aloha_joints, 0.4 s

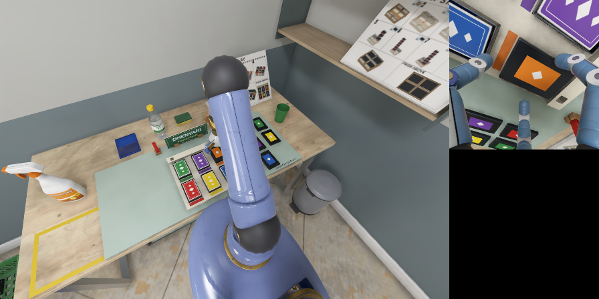R joints 7 37 -8 113 8 32 -21, 467 -104 62, -2 0 -100, 100 1 -2, 90, tips 0 -53 146, 45 26 146, -46 27 146. Torso joints 545. Base. Camera 5 117 780, 52 -28 -81, -47 -88 0
[0.130, 0.642, -0.141, 1.974, 0.145, 0.552, -0.373, 0.63, 0.000, -0.053, 0.146, 0.045, 0.026, 0.146, -0.046, 0.027, 0.146, 0.545, 0.000, 0.000, 0.000]

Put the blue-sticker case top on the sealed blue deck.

[0.326, 0.595, -0.123, 2.069, 0.133, 0.493, -0.560, 0.65, 0.000, -0.054, 0.146, 0.047, 0.027, 0.146, -0.048, 0.027, 0.146, 0.545, 0.000, 0.000, 0.000]
